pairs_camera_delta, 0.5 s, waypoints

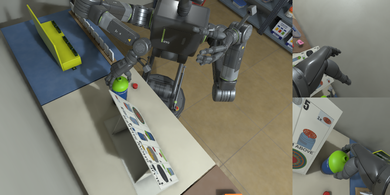R -129 -70 963, -11 55 83, -92 26 -30, 80, tips 12 1 124, 24 95 125, 6 95 125, -10 42 56, -22 42 51. L 173 -185 649, -98 -7 -19, -5 -84 55, 96, tips 15 12 123, 21 -106 124, 4 -106 125, -13 -107 122, -28 -104 102. Base. Camera 1723, 11 -53 -84

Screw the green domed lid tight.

R: position x=-2 y=+7 z=+14 rotation rx=-5.9 ry=+33.1 rz=+50.8 grip=-14 thumb thumb_x=+5 thumb_y=+41 thumb_z=-4 index index_x=-2 index_y=-20 index_z=+1 middle middle_x=+0 middle_y=-20 middle_z=-1 ring ring_x=+0 ring_y=-1 ring_z=+1 little little_x=+1 little_y=-1 little_z=+0 | L: position x=+0 y=+2 z=-1 rotation rx=+0.0 ry=+0.1 rz=+0.0 | base forward=+0 left=+0 turn_left=+0.0
